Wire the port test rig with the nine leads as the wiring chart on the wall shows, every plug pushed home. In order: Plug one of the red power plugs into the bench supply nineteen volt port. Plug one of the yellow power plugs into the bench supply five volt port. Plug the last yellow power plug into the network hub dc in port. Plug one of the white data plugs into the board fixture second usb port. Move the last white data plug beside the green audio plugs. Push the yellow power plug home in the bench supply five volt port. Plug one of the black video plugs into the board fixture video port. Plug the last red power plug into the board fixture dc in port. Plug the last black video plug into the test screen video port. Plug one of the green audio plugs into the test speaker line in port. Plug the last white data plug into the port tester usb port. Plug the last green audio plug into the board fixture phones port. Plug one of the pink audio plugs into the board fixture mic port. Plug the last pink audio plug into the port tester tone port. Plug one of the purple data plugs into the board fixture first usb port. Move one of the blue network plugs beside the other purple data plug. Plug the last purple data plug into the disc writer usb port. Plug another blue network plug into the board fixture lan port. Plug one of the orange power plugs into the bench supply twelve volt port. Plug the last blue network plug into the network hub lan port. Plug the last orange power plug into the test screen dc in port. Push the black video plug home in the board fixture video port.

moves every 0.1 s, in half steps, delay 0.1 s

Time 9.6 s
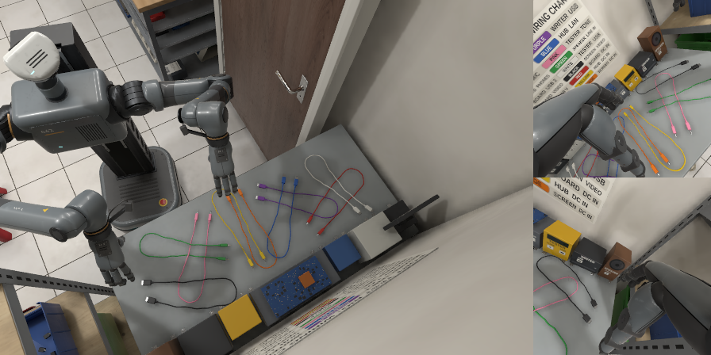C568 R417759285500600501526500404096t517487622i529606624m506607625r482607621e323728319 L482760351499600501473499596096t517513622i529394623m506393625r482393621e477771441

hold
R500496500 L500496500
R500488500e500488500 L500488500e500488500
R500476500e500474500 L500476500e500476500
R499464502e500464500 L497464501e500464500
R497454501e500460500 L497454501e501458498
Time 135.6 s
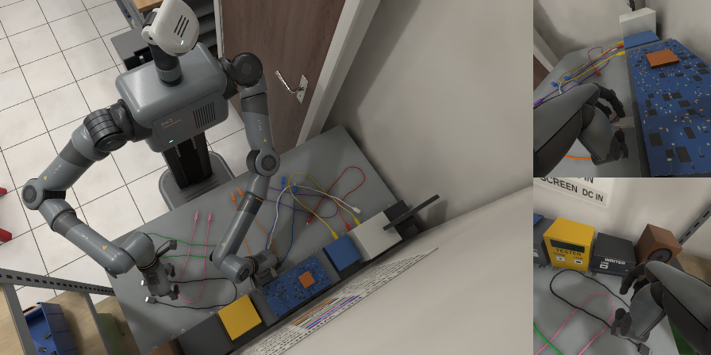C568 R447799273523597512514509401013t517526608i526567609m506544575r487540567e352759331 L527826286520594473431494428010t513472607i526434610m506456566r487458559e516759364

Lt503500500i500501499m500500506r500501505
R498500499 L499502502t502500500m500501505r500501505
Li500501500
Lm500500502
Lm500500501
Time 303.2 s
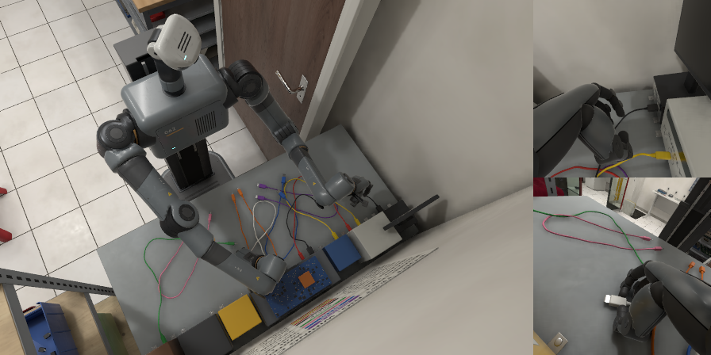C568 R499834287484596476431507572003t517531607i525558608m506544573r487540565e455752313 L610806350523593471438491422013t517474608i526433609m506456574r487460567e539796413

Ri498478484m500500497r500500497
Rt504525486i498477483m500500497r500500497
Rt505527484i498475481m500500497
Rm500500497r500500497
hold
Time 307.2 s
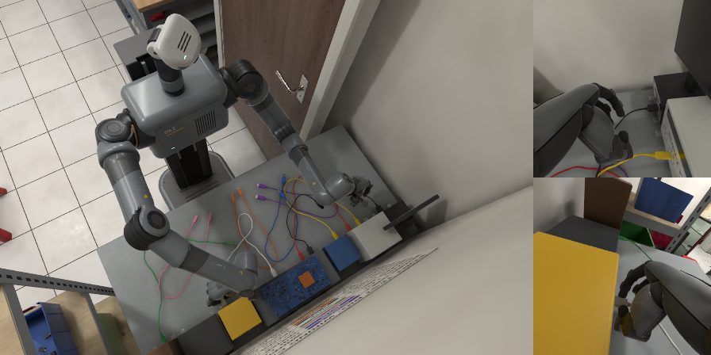C568 R485824260508596472403501475003t515532607i525558609m506546563r486544556e440727300 L609805350523593471438491422013t517474608i526433609m506456574r487460567e539796413

hold
R503500493
R501500498
R499500502
R499500504
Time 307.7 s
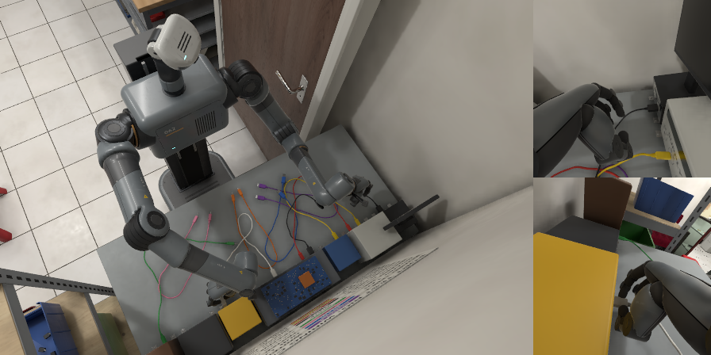C568 R485824260509595472403501475003t515532607i525558609m506546563r486544556e440726299 L610806350523593471438491422013t517474608i526433609m506456574r487460567e539796413

R499498504t507524486i498476481
R500496500t507521489i499479484m500500499r500500499
R501498496t507516492i499483487m500500498
R505500493t506512495i499486491m500500499
R505500491
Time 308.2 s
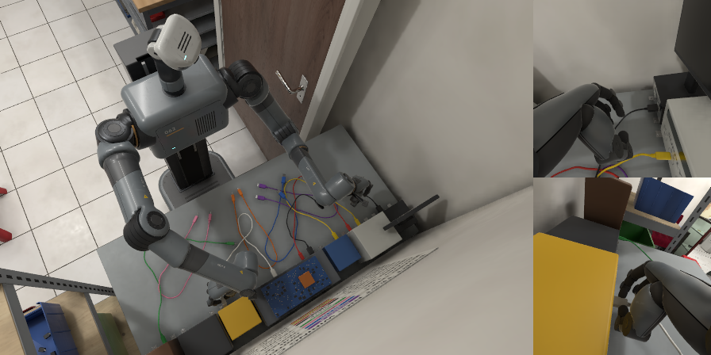C568 R485824260509596472403501475003t515532607i525558609m506546562r486544555e440726299 L610806350523593471438491422013t517474608i526433609m506456574r487460567e539796413

Rt505515494i499484489m500500501r500500501
Rt506518492i499482487
Rt506520490i499480485m500499501
Rt507523487i499478482
R503500493500502500500t507527484i498475478m500500501
R505500487500512500500
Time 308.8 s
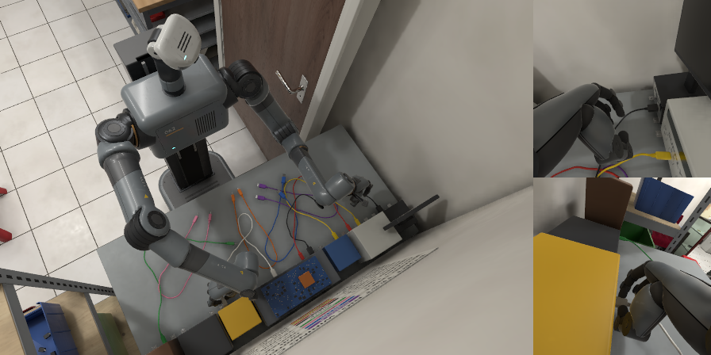C568 R485824260509596472403501475003t516532607i525558609m506545563r486543556e440727300 L609806350523593471438491422013t517474608i526433609m506456574r487460567e539796413

R508500484500518500500
R510500480500518500500
R511500478500514500500
R509500476
R507502477
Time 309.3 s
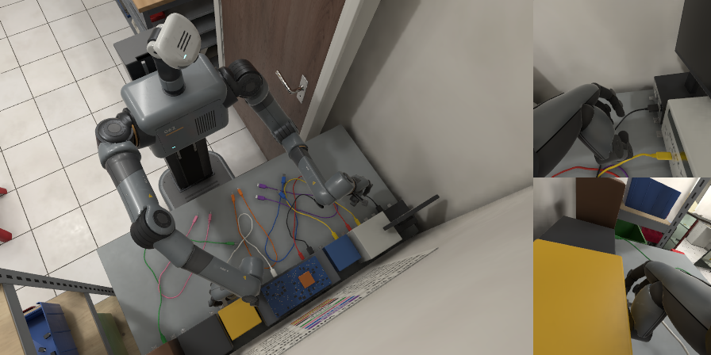C568 R487823259504596471401501488002t513533607i525558609m506545563r486543556e443731301 L609805350523593471438491422013t517474608i526433609m506456574r487460567e539796413

R507500481
Rt514526484
hold
hold
R504500489t510518491i499481487
R503500493t503504498i500495497
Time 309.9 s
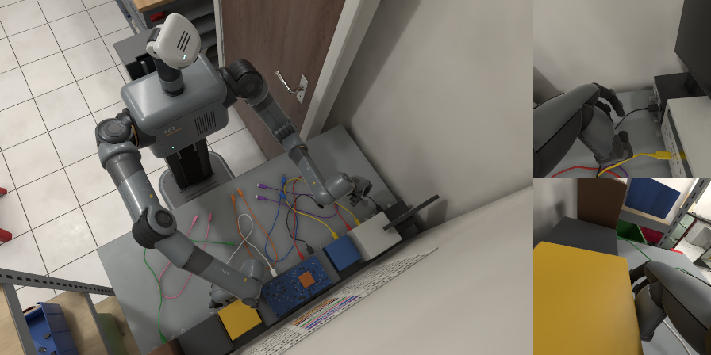C568 R487823257504596472401501488001t510534607i525558609m506545563r486543556e444732301 L609805350524593471438491422013t517474608i526433609m506456574r487460567e539796413

R501498496t500499500i500501500
R499500502499500497500t500498500i500502500
R493504512497496492500t500497500i500502500
R488508521494490487500t500497500i500502500
R484508526494488483500t502495500i501505499m500499503r500499503
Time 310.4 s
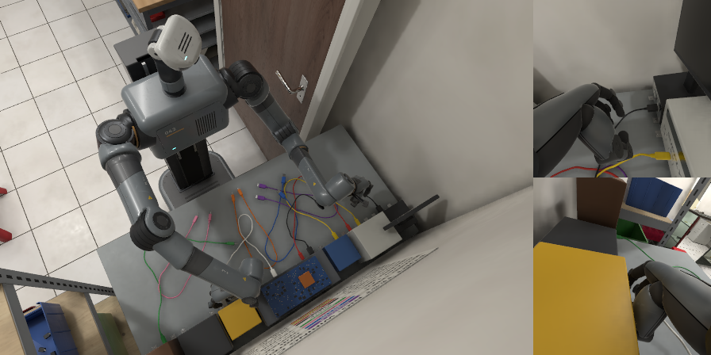C568 R487824258507595470401503487004t510532607i525560610m506545563r486543556e442729300 L610806349523593471438491422013t517474608i526433609m506456574r487460567e539796413

R482508525496490483500t504496500i500506499m500500506r500498506 L498498499
R490504515497494490500t505498501i500504500m500500506r500497506
Rt504500500i500501500m500500506r500498507
Rt503500500i500499500m500499505
Rt502500500m500499504r500500504 L501502503
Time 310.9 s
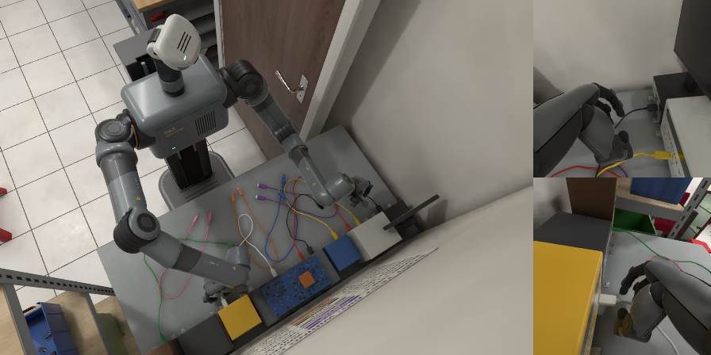C568 R484825263520592467403514479011t515528608i526566609m506545570r487540563e435724298 L609805349523593471438491422013t517474608i526433609m506456574r487460567e539796412

R499498504m500499503
R495484513500496500500t501503499i500498499m500500501 L499498502
R493468525500490500500t501500500i500499500m500500501
R490466541501476503500t501503499i500497499m500500499r500500499
R489474556502464505500t500499501i500500501m500500501r500499500
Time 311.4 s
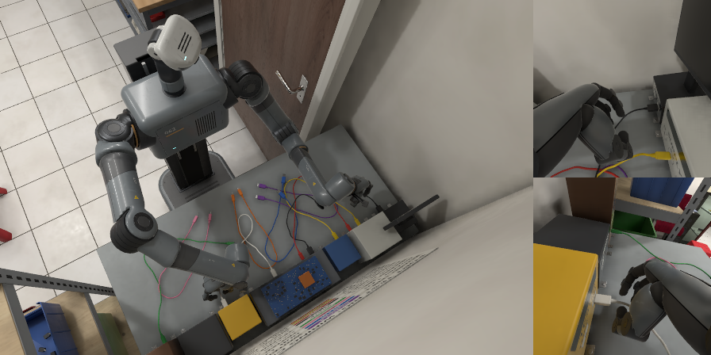C568 R483822265521592468404513476008t517529607i526564608m506544574r487540567e433720297 L610806349523593471438491422013t517474608i526433609m506456574r487460567e539796413

R492488565502454505500r500500501
R494498571502446505500r500500501e493462508
R494504571502444505500e498466510
R494504571502444505500
R494504571502444507500
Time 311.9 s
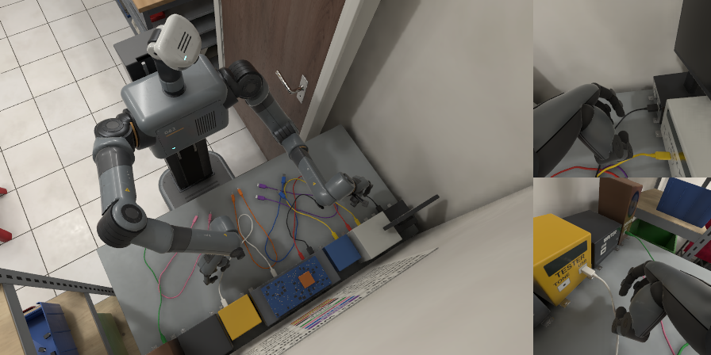C568 R481819284529594481424510436009t517528608i525564609m506544575r487540567e430709299 L610806350523593471438491422013t517474608i526433609m506456574r487460567e539796413

R494502571500444506500
R494504571500446506500
R497504568500448504500
R497504557499454504500
R497502546499464504500
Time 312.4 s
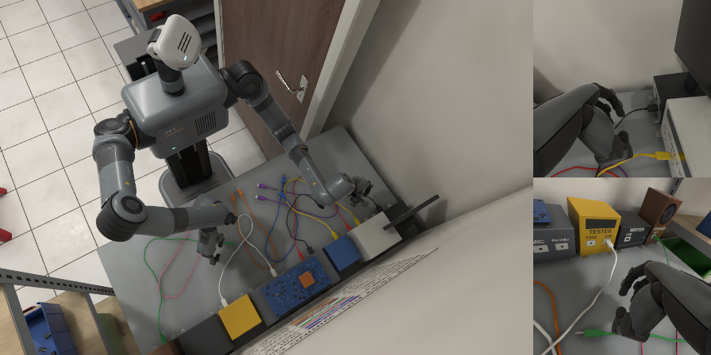C568 R480820303530595497466508406009t517528608i525564609m506544575r487540567e431703302 L610806350523593471438491422013t517474608i526433609m506456574r487460567e539796413

R498502527499480502500
hold
R500500500
hold
R503502499
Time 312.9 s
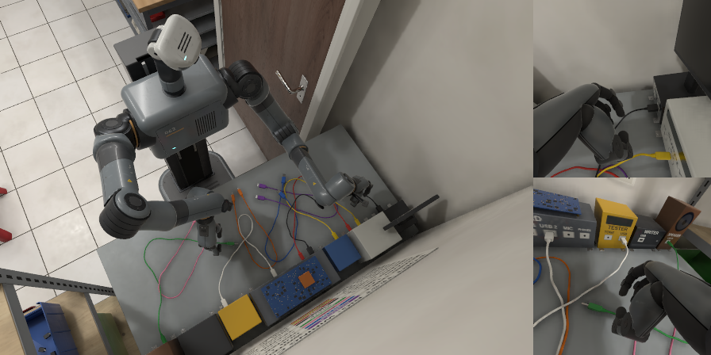C568 R480820310529596501483506402009t517528608i525564609m506544575r487540567e433702303 L610806350523593471438491422013t517474608i526433609m506456574r487460567e539796413

R515516501500502500500
R527530502500504500500
R530536501500506500500
R527534502501506498500
R519532501501506498500e526528504
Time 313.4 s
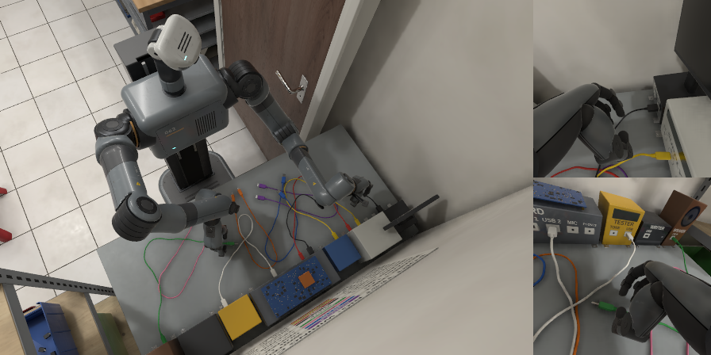C568 R485827310529596500479506402009t517528608i525564609m506544575r487540567e438708303 L610806350523593471438491422013t517474608i526433609m506456574r487460567e539796413

R513528501500506500500
R508524501500504500500
R506520502501504498500
R502512501
hold
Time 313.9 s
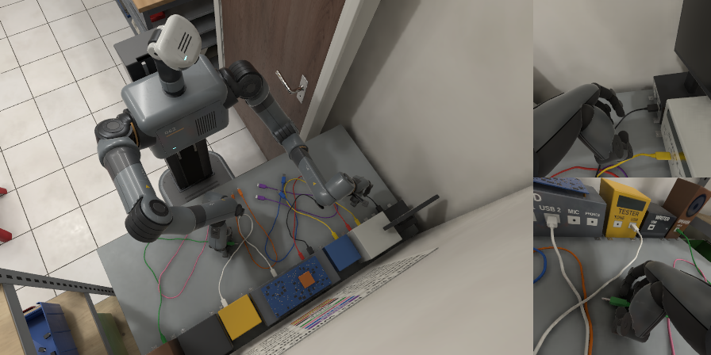C568 R488834310530595499475507403009t517528608i525564609m506544575r487540567e443715303 L610806350523593471438491422013t517474608i526433609m506456574r487460567e539796413

hold
Rt500503500i500497500
Rt500506500i500495500
Rt500505500i500495500
Ri500495500
Rt500502500i500495500
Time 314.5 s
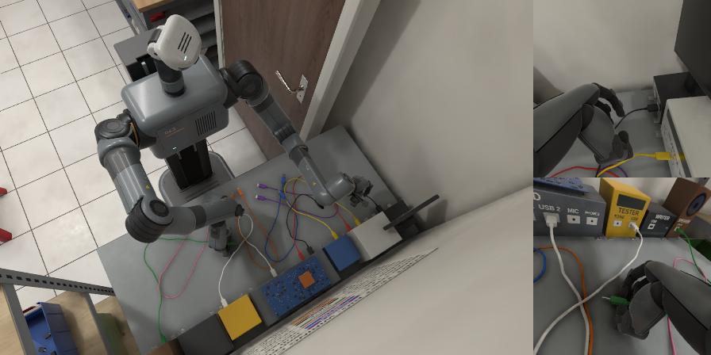C568 R488834310530595499475507403002t518533608i525559609m506544575r487540567e443716303 L610806350523593471438491422013t517474608i526433609m506456574r487460567e539796413

Ri500497500
Rt501507495i499491494m500500498r500500498
Rt503518489i499483486m500500497r500500497
Rt504521487i499480484
Rt503517491i499483488m500500497r500500497
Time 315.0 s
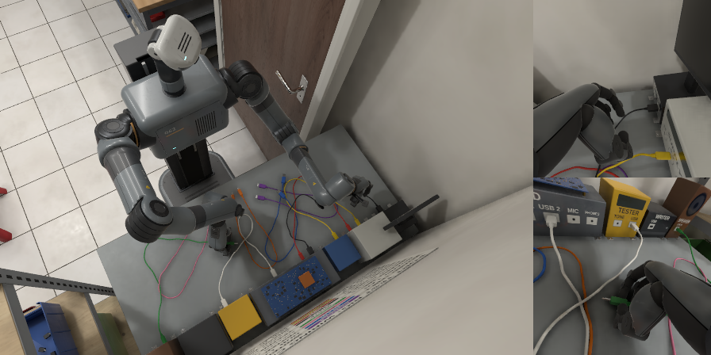C568 R488834310530595499475507403000t517534607i525556608m506544573r487540565e443716303 L610806350523593471438491422013t517474608i526433609m506456574r487460567e539796413

Rt502515493i499485491m500500497r500500497
Rt502512495i499487493m500500497r500500497
Rm500500497r500500497
R500498500499502502500m500500497r500500497
R507484498497510503500
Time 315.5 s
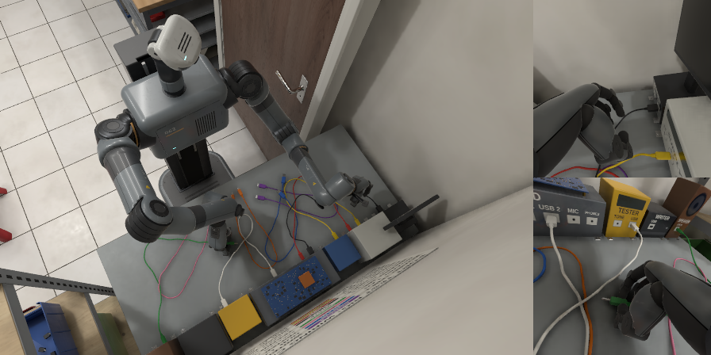C568 R488834310530595499475507403000t517534607i525556609m506544568r487540561e443716303 L610806350523593471438491422013t517474608i526433609m506456574r487460567e539796413

R516470493493520502500m500500497r500501497
R524464482493532502500
R529466468495542502500
R534476455497550503500t503515492i499485489m500501498r500501499
R537486443502554501500t504518490i499483487
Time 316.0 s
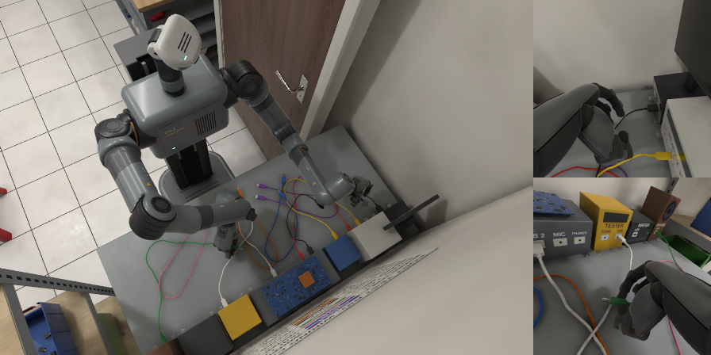C568 R494826304525596486449501414000t517534607i525556609m506544565r487541557e445715305 L610806350523593471438491422013t517474608i526433609m506456574r487460567e539796413

R539492438503556499500t504520488i499481485r500501499
R539494438503556499500t504523486i498478482
R537494443501552496500t505525484i498477480r500501500
R531494448501548496500t505526483i498476479
R526494454501540496500t506528482i498474478
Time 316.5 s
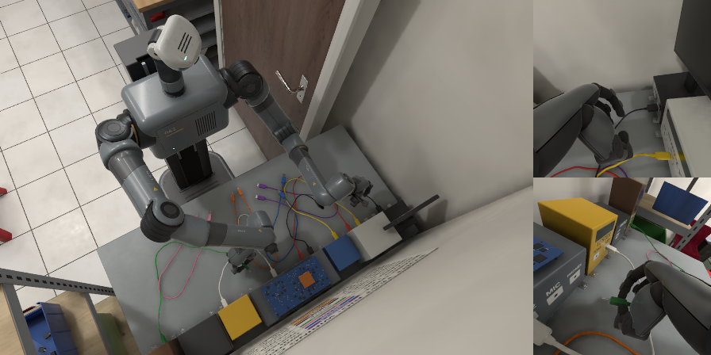C568 R504824288516596478412503452000t517534607i525556609m506545564r486543556e449725305 L610806350523593471438491422013t517474608i526433609m506456574r487460567e539796413

R521496463499532497500
R512496479499518497500
hold
Rt505526483i498475478
Rt504522487i498478482m500501498r500500499
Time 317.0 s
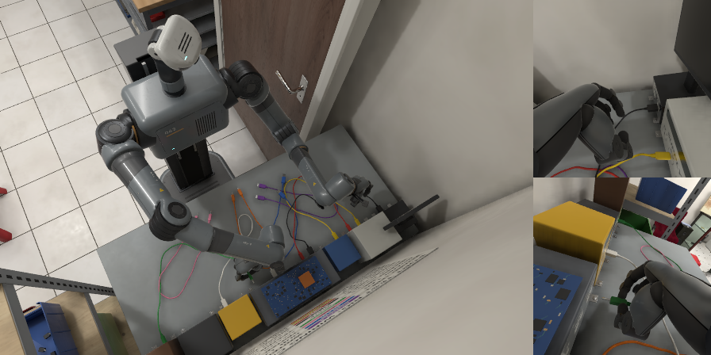C568 R508823282513596476405505470000t517535608i525556610m506545564r486543557e453731307 L610806350523593471438491422013t517474608i526433609m506456574r487460567e539796413

Rt504518490i499481486r500501498
Rt503514493i499484489
R501502496t503513493i499485490
R502506490m500499501r500500501
R503506486
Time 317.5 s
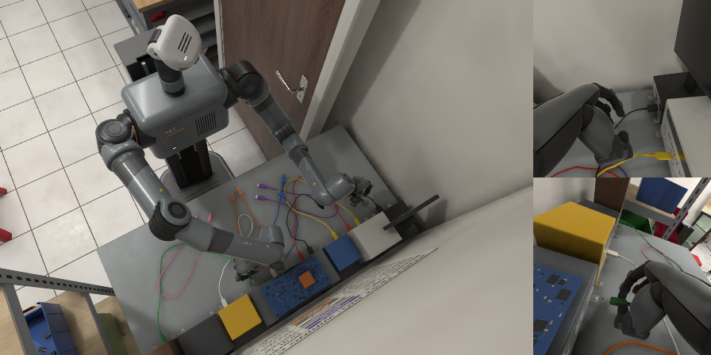C568 R508823281513596475405505470000t517534608i525556610m506546562r486544555e453731307 L610806350523593471438491422013t517474608i526433609m506456574r487460567e539796413

R506504485500498500500
R505502487
R504500489500498500500
R505498491
R505498491
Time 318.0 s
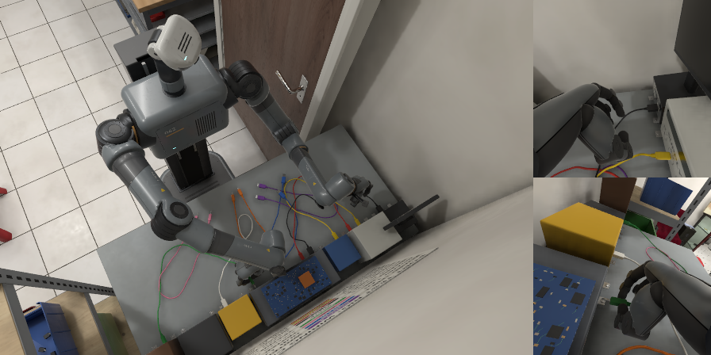C568 R509824277513596476405505468000t517534608i525556610m506545563r486544556e454733308 L610806350523593471438491422013t517474608i526433609m506456574r487460567e539796413

R505500491
R505500491
R505498491
Rt504515493i499484489r500499500
Rt505517491i499482486
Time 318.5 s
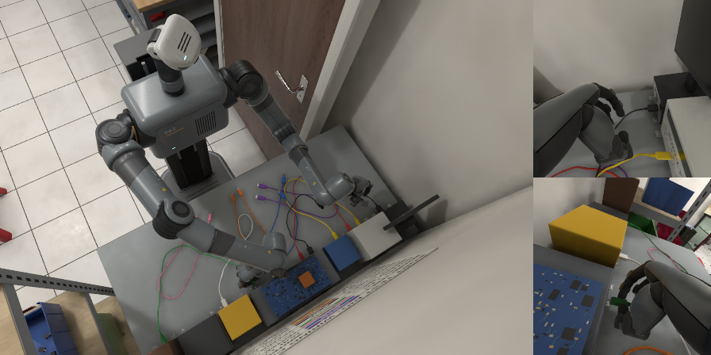C568 R510824276513596476405505468000t516535607i525556610m506545563r486544556e455734309 L609805350523593471438491422013t517474608i526433609m506456574r487460567e539796413

Rt505520489i498480484
Rt505523487i498477482
R505500493t506526484i498475478
R508500490t507527482i498474476
R509500488
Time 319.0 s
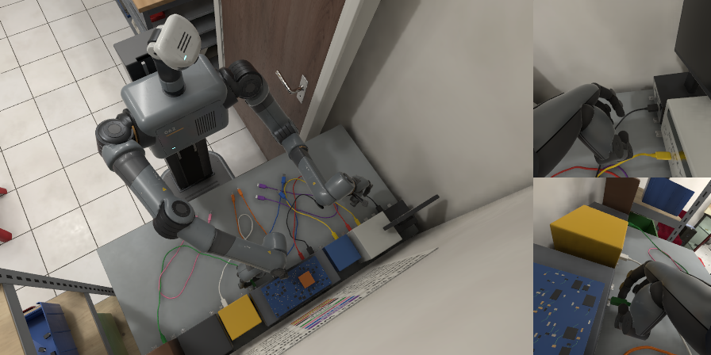C568 R511824275513596476405505468000t516535608i525556610m506545563r486543556e455735309 L609805350523593471438491422013t517474608i526433609m506456574r487460567e539796413

R509500487
R511498483
R512498481
R512498479
R513500477
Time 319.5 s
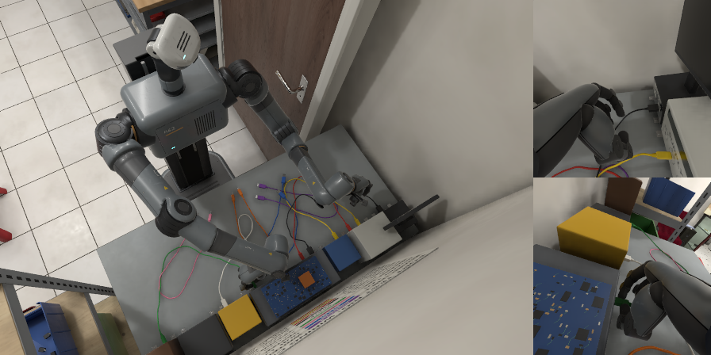C568 R512824273513596476405505469000t514536607i525556610m506545563r486543556e456736310 L609805350524593471438491422013t517474608i526433609m506456574r487460567e539796413

R512500481
Rt509526483i498474478
hold
hold
hold
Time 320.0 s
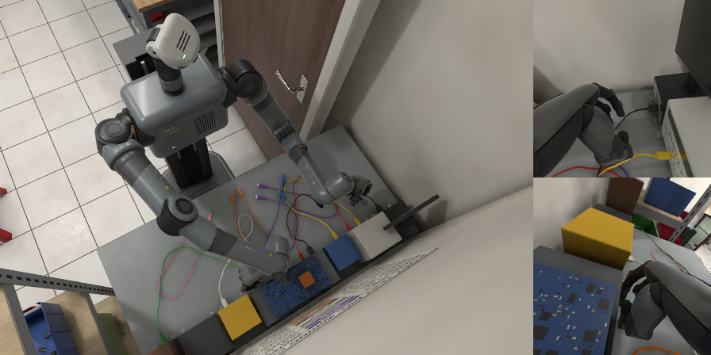C568 R512824273513596476405505469000t512536607i525556610m506545563r486543556e457738311 L609805350524593471438491422013t517474608i526433609m506456574r487460567e539796413

R506500490t506514493i499485490
R505500493t501500500i500499500
R503502497t500499500i500501500
R500502504499500497500t500498500i500502500
R492504514500508494500t500497500i500502500
R488506521501516487500t500497500i500502500
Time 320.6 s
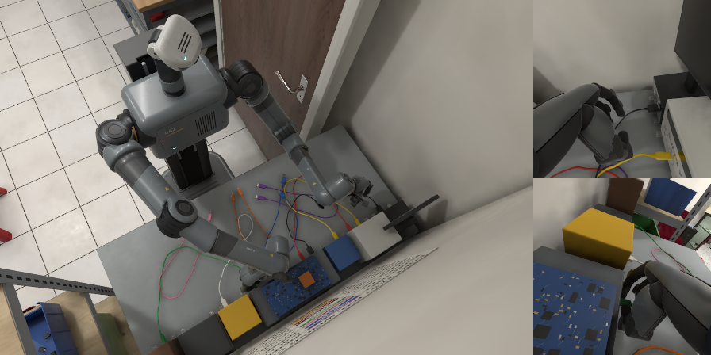C568 R513824273514596475405506469000t511535607i525558611m506545563r486543556e456736310 L610806350523593471438491422013t517474608i526433609m506456574r487460567e539796413

R482506523500520483500t502495501i500505499m500499504r500499504 L498498499
R483506521500520483500t504497501m500498507r500499505
R491504513500512489500t504498501i500502499m500498508r500500506
R498502506501504498500t503500500m500500507r500499506
Rt502500500m500501505r500499505
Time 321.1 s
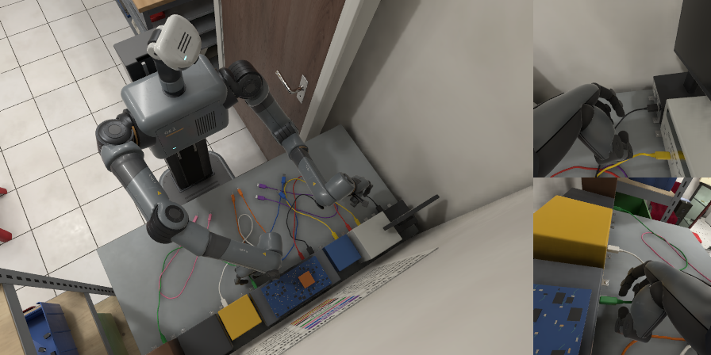C568 R510825278522593472403518483006t515530608i525563610m506543569r487542561e451734306 L610805349523593471438491422013t517474608i526433609m506456574r487460567e539796412

L501500503
R499496502t501498500i500502499m500501502r500499502
R498482510m500500501
R499468519502498501500
R502460533505494504500
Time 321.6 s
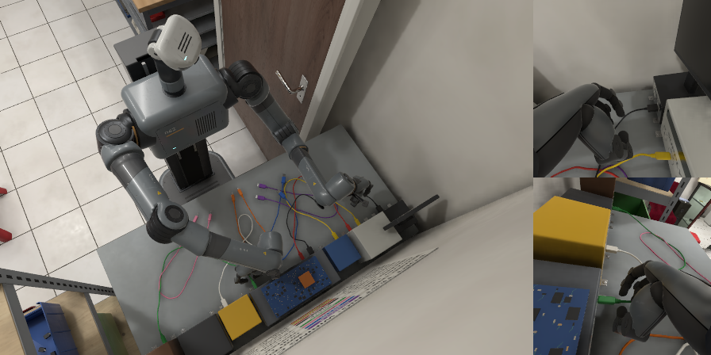C568 R510824279521594472403517484008t517529607i525564609m506544574r487540566e451733306 L610806350523593471438491422013t517474608i526433609m506456574r487460567e539796413

R506456545506490507500
R514458559508486507500
R523462569511484511500 L500500500
R526462577512482513500
R527464579510480513500
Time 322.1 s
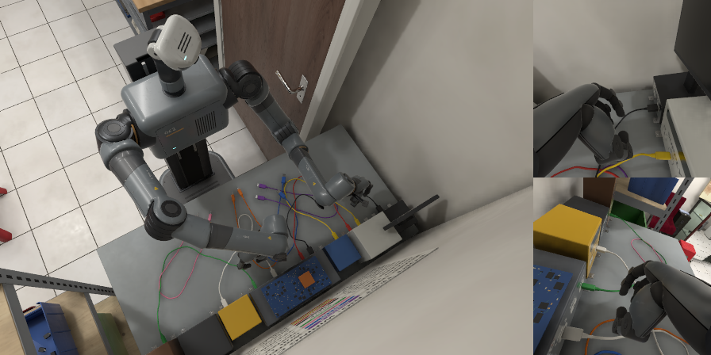C568 R512813293518596481404513474009t517529607i526564608m506544575r487540566e452725307 L610806350523593471438491422013t517474608i526433609m506456574r487460567e539796413

R529466580510480513500
R526468577509482514500
R523470567508484514500
R522474560506486511500
R517480550507488509500
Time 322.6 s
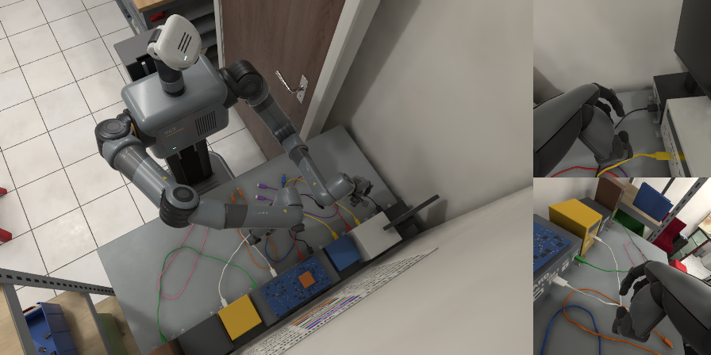C568 R519803314508599492409504458009t517529607i526564608m506544575r487540566e461722315 L610806350523593471438491422013t517474608i526433609m506456574r487460567e539796413

R513484539506490507500
R508490523503494503500
hold
hold
hold
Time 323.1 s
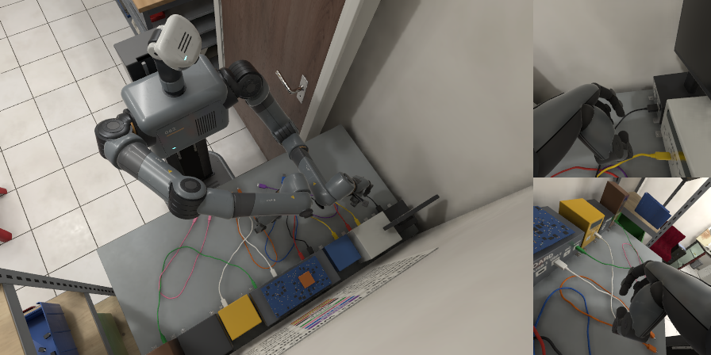C568 R522800323503600496412501452009t517529607i526564608m506544575r487540566e465722320 L610806350523593471438491422013t517474608i526433609m506456574r487460567e539796413

hold
hold
R499502502502498501500
R497510507508494501500
R493518512517490500500
R492526516524484499500
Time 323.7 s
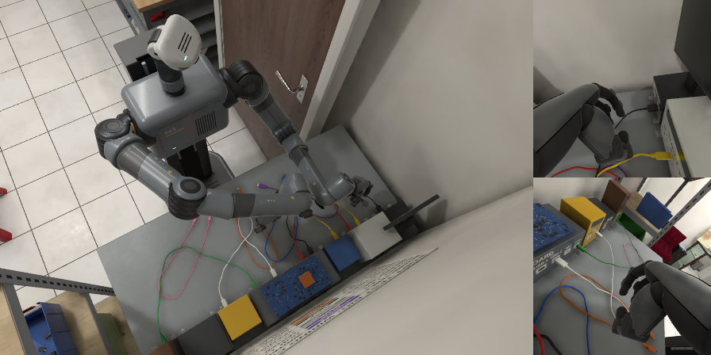C568 R522801323503600499413502450009t517529607i526564608m506544575r487540566e464722319 L610806350523593471438491422013t517474608i526433609m506456574r487460567e539796413

R491534524531478497500e475530469
R488538532540472496500e468544462
R486540535546466492500e461546457
R485538539547462488500e456554459
R482534540550460483500e444562457 Le501500503
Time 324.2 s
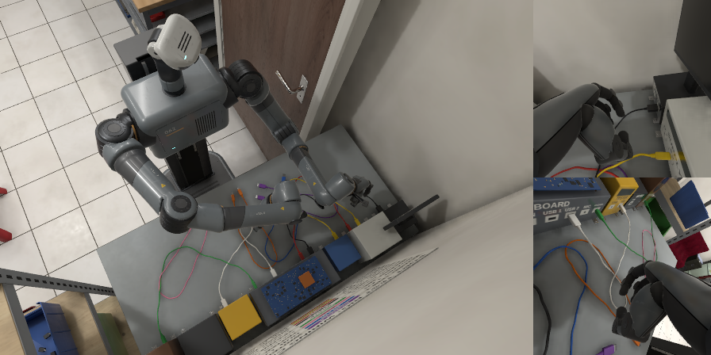C568 R520809331503596528425520437009t517529607i526564608m506544575r487540566e457731311 L610806350523593471438491422013t517474608i526433609m506456574r487460567e539795413

R481526538552458475500e429570457
R481520533551456468500e420572463
R476516529547454462500e415576469
R476506518539454455500e404574476
R474502507533456448500e396574486
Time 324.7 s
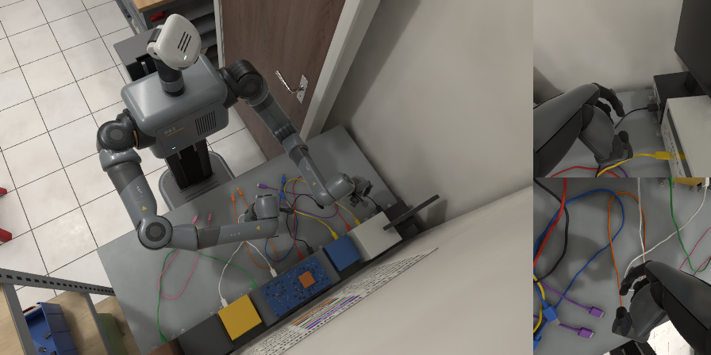C568 R514816343501569572469569435009t517529607i526564608m506544575r487540566e438750301 L610806350523593471438491422013t517474608i526433609m506456574r487460567e539796413

R465502497523458445500e388572495
R456500485513462443500e382566506
R451500477503464443500e382556517
R447502471491466445500e383546526
R441506469483468450500e386536533
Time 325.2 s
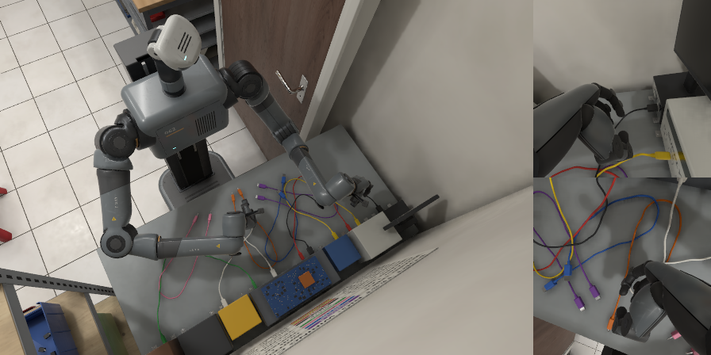C568 R504815341501555584533579448009t517529607i526564608m506544575r487540566e407768300 L610806349523593471438491422013t517474608i526433609m506456574r487460567e539796413

R436508467474468456500e389526537
R433508468468470460500e397514539
R434508472464470465500e404504542
R435506475461470472500e415494542
R440506479461472479500e425488540
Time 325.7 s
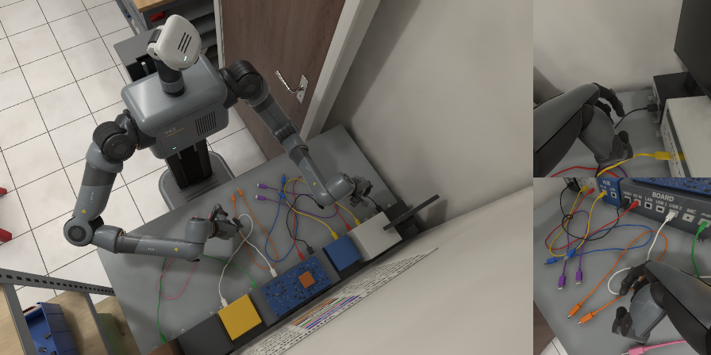C568 R487818332504574568575542450009t517529607i526564608m506544575r487540566e377774311 L610806349523593471438491422013t517474608i526433609m506456574r487460567e539796413

R444506483463474484500e435484535
R451504488466474487500e445484532
R459502490469476490500e455484528
R466502493474482494500e465486523
R474502496480486497500e475486516
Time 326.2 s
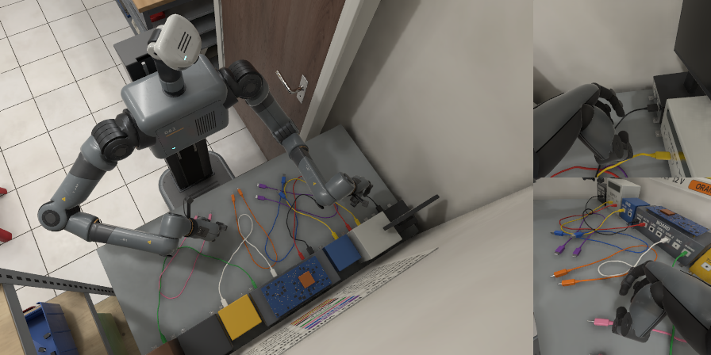C568 R472820327503592540591513462009t517529607i526564608m506544575r487540566e360770320 L610806349523593471438491422013t517474608i526433609m506456574r487460567e539796413

R483500500486488497500e483488511
R489500500492494499500e491494507
R496500499
hold
hold
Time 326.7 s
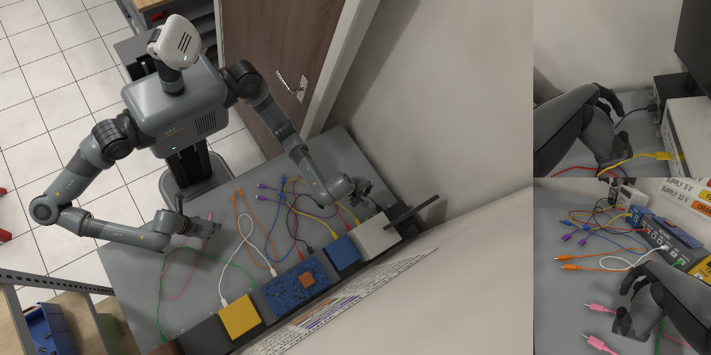C568 R468820326502596529595507468009t517529607i526564608m506544575r487540566e356767323 L610806350523593471438491422013t517474608i526433609m506456574r487460567e539796413

hold
R503516514
R505534526
R505538526
R504536523e506510502
R502532518e505498493
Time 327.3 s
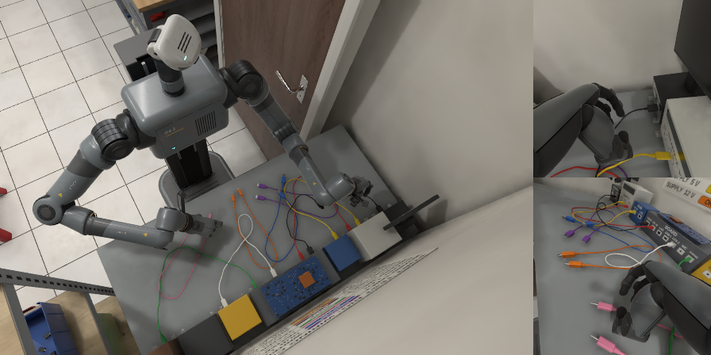C568 R469826330502596529594507468009t517529607i526564608m506544575r487540566e357771324 L610806350523593471438491422013t517474608i526433609m506456574r487460567e539796413

R502528511500502500500e504500495
R501524509e503502497
R500518506e503500497
R501510503e500498496
hold
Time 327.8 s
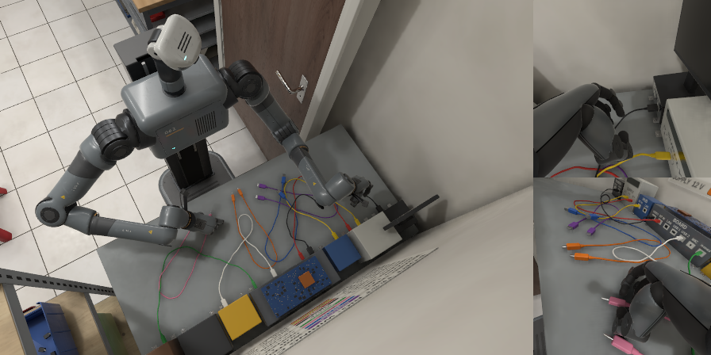C568 R469833333503596529594507467009t517529607i526564608m506544575r487540566e358771323 L610806350523593471438491422013t517474608i526433609m506456574r487460567e539795413

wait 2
Rt500505500i499496500
hold
Ri500496500
Ri500496500
Ri500496500
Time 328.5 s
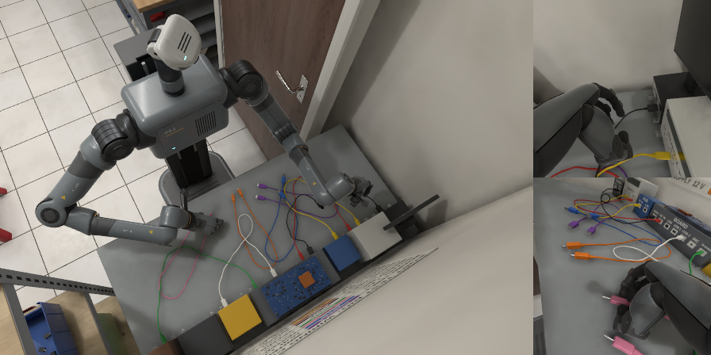C568 R469834333503596529594507467003t517532607i525561609m506544575r487540566e358771323 L610806350523593471438491422013t517474608i526433609m506456574r487460567e539796413

Rt500501500i500496500
Rt500498500i500500501
Rt501509496i499491495m500500499r500500499
Rt503519489i499483487m500500497r500500497
Rt505526484i498478482
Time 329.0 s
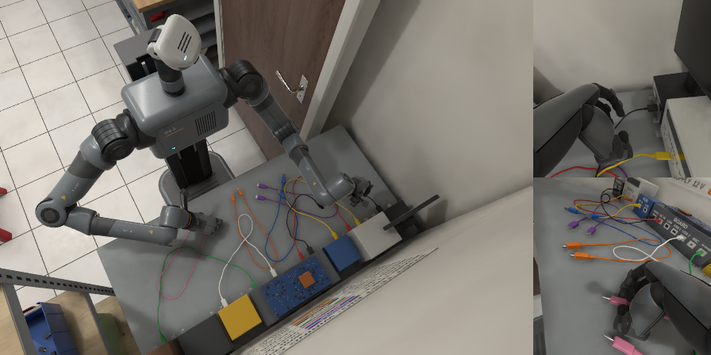C568 R469834333503596529594507467000t517533607i525557609m506544574r487540566e358771323 L610806350523593471438491422013t517474608i526433609m506456574r487460567e539796413

R500500500t505523486i499479483m500500497r500500497
Rt504521489i498480486m500500497r500500497
Rt504517491i499484489m500500497r500500497
Rt503513494i499487492m500500497r500500497
Rt503512494i499488492m500500497r500500497
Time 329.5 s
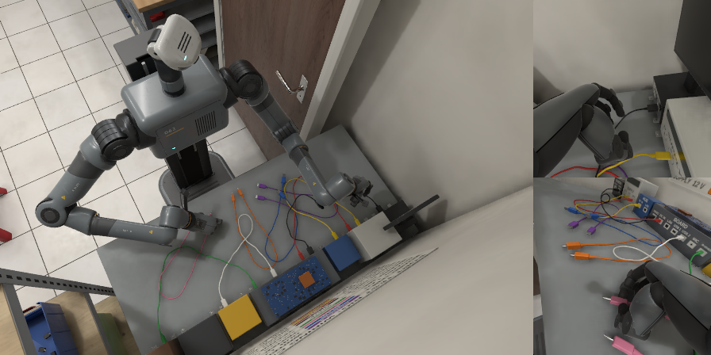C568 R469833333503596529594507467000t517535607i525556609m506544570r487540561e358771323 L610806350523593471438491422013t517474608i526433609m506456574r487460567e539796413

R504492501499508497500m500500497
R509478504498520495500m500500497r500501498
R519466505498532493500
R529458503497542492500t503513493i499486491m500501498r500501499
R535462492496550494500t504516492i499484489m500501498r500501499
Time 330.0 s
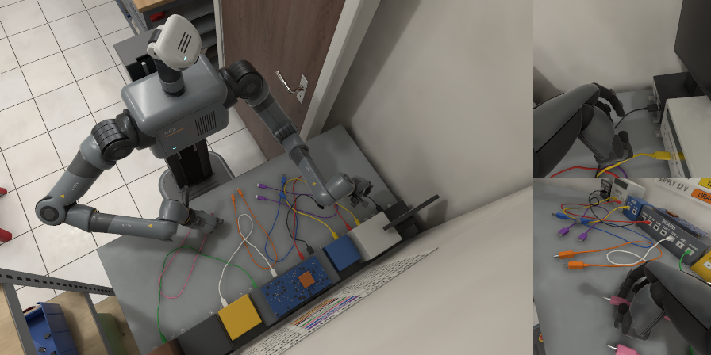C568 R472829333510596527589504454000t517535607i525556609m506544565r487541558e357772325 L610806349523593471438491422013t517474608i526433609m506456574r487460567e539796413

R544470481497556497500t504519490i499482487r500501499e539576537
R544480476499552497500t504521488i498480485r500501499e554576534
R535488481500540500500t505524486i498478483r500501499e551558524
R530492484499532502500t506526484i498476480e550538504
R530492488499530502500e555488435
